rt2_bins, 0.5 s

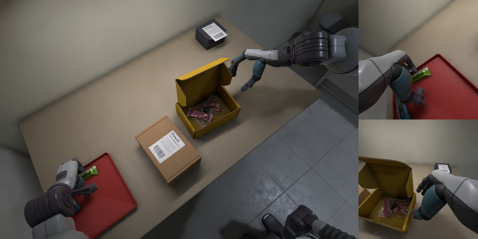R 679 -124 147, 7 50 -86, 98 -19 -3, 61, tips 22 17 153, 30 99 155, 6 99 155. L 762 562 19, 0 -1 -100, -99 10 0, 35, tips 23 -20 140, 23 -97 142, 8 -55 93. Base. Camera 413 336 776, 38 -24 -89, -61 -79 -4

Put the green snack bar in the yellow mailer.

0 128 128 128 128 128 128 124 128 128 128 128 128 128 128 128 128 125 129 124 128 128 128 179 128 128 128 128 128 128 128 128 128 128 128 128
